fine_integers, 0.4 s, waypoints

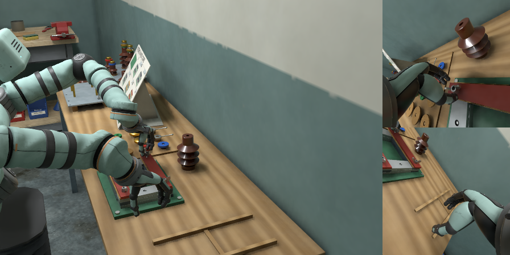R 448 -373 950, 0 0 -100, 97 26 0, 53, tips 12 7 104, 18 72 105, 3 72 105. L 562 56 875, 0 1 -100, -71 -70 -1, 34, tips 13 -16 104, 18 -62 105, 3 -63 106. Base. Camera 250 -1147 1493, 34 85 -40, 93 -37 -2
44843,-37330,95047,-19133,-24863,-34,5291,1249,677,10426,1769,7232,10515,298,7222,10490,56241,5613,87505,-28879,12034,109,3419,1263,-1591,10421,1803,-6240,10532,309,-6300,10565,0,0,0

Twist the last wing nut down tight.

44833,-37270,95085,-19110,-24938,-13,5265,1255,659,10425,1766,7248,10515,301,7238,10493,58181,8211,87830,-28767,11959,499,3632,1277,-1464,10422,1801,-6339,10529,311,-6402,10562,-2,7,0
